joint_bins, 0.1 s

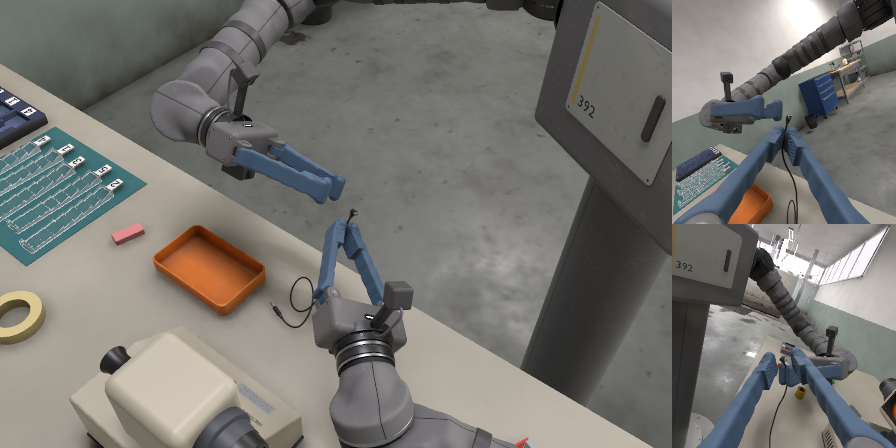R joints 83 40 -98 79 -37 102 -165, 468 -69 232, -56 83 -6, 70 51 51, 20. L joints 44 37 -56 96 -51 67 -137, 464 -21 192, -22 -97 8, -84 15 -53, 1. Camera 662 504 781, -24 -66 -71, -94 35 -1

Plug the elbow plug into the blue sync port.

121 136 135 140 136 111 134 40 126 127 130 128 131 128 129 0
